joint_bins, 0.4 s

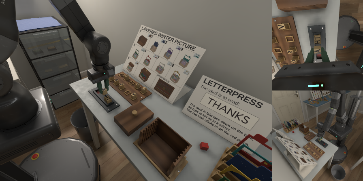R joints -6 36 117 0 27 88, 398 -30 851, 0 0 -100, -99 -13 0, 23. Torso joints 459. Base. Camera 225 -503 1286, 46 59 -66, 82 -57 6

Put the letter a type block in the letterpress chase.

129 128 128 128 128 127 2 128 128 128 128
